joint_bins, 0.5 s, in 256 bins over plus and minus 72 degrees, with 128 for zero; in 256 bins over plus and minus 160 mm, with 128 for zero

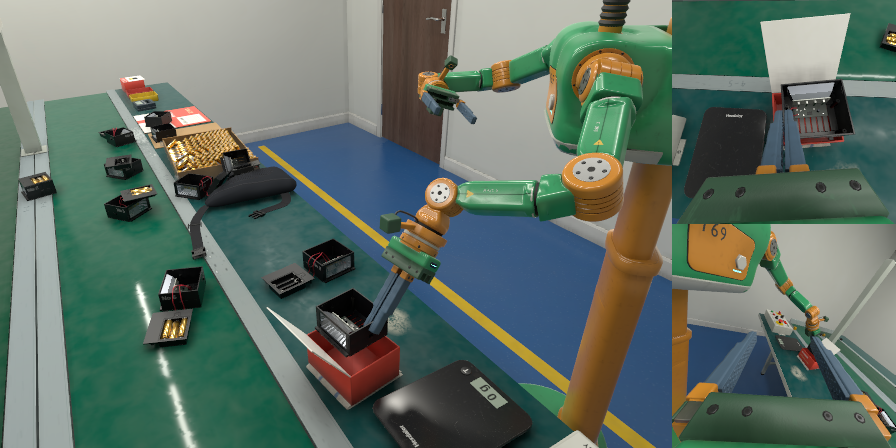R joints 49 44 -51 74 -33 92 -109, 320 -60 314, -37 93 -7, 87 37 32, 80. L joints 10 67 -26 95 26 -66 -99, 393 465 126, 39 50 -77, 80 -60 1, 2. Torso joints 864. Camera 270 1046 640, 26 -83 -49, -96 -28 -4

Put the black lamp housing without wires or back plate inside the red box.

128 128 128 128 128 128 128 255 129 113 121 107 115 144 128 9 128
